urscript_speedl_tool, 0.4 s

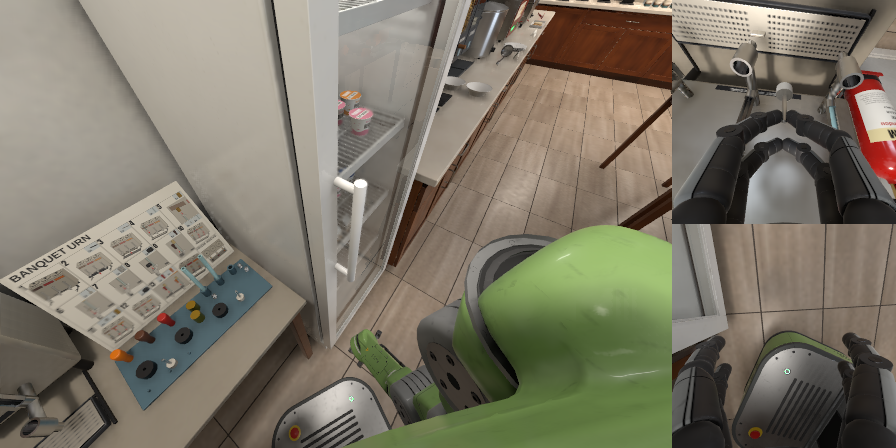R 129 1075 199, 15 99 4, 79 -9 -61, 126, tips 18 -74 147, 18 74 147, -18 74 147, -18 -74 147. L -741 525 -184, -46 81 37, -54 8 -84, 1, tips 19 8 147, 18 -9 147, -18 -7 146, -18 5 146. Base. Head -26 50. Camera 1511, 0 77 64, 100 0 0

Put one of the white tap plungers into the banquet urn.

speedl(in_tool([-0.001, 0.000, -0.001, 0.00, 0.00, 0.00]), a=5) # right
rq_move(0) # right
set_thumb([0.000, 0.000, 0.000]) # right
set_index([0.000, 0.000, 0.000]) # right
set_middle([0.000, 0.000, 0.000]) # right
set_ring([0.000, 0.000, 0.000]) # right
speedl(in_tool([-0.007, 0.170, 0.015, -0.03, 0.20, 0.18]), a=5) # left
rq_move(255) # left
set_thumb([0.000, 0.000, 0.000]) # left
set_index([0.000, 0.000, 0.000]) # left
set_middle([0.000, 0.000, 0.000]) # left
set_ring([0.000, 0.000, 0.000]) # left
set_base([0.000, 0.000, 0.000])
set_head([0.00, 0.00])
